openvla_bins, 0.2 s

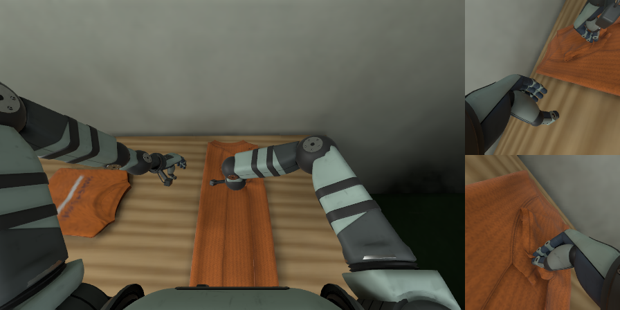R 20 113 759, 1 62 78, 20 -77 61, 0, tips 12 32 105, 17 41 105, 3 42 106, -11 38 103. L -209 65 670, 1 62 79, -42 71 -56, 40, tips 13 -13 104, 18 -66 105, 3 -66 105, -10 -66 102. Base. Head 0 52. Camera 689, 0 -61 -79

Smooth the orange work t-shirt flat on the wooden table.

128 128 128 128 128 128 2 130 136 120 127 123 124 128 125 126 128 128 128 128 128 128 128 128 128 128 128 128 128 128 128 128 128 128 128 128 128 128 128 128 128 128 128
